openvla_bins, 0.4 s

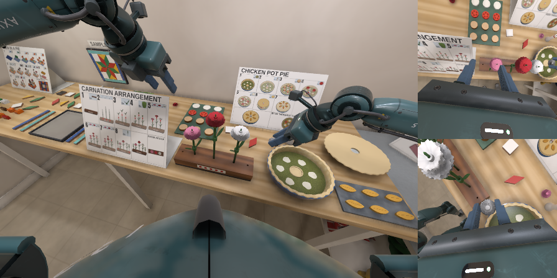R 226 2 480, -39 38 84, 61 -57 55, 32. L -127 -148 392, 19 27 94, 92 27 -27, 51. Base. Head 0 46. Camera 533, 0 -70 -72

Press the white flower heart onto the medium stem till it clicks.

89 110 76 129 162 163 51 128 128 128 128 128 128 118 128 128 128 128 128
